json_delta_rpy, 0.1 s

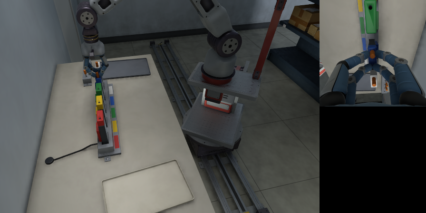R 668 -468 189, 1 -2 -100, 60 -80 2, 11, tips 18 -14 146, 18 13 146, -18 6 146, -18 -8 146. Base. Camera 1335 142 744, -68 -31 -66, -42 91 0

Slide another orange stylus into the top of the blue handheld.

{"arm": {"position": {"x": 0.0, "y": 0.0, "z": 4.0}, "grip": 0.21, "thumb": {"thumb_x": 0.0, "thumb_y": -2.2, "thumb_z": -0.2}, "index": {"index_x": 0.0, "index_y": 2.1, "index_z": -0.1}, "middle": {"middle_x": 0.0, "middle_y": 4.4, "middle_z": 0.3}, "ring": {"ring_x": 0.0, "ring_y": -2.9, "ring_z": 0.3}}}
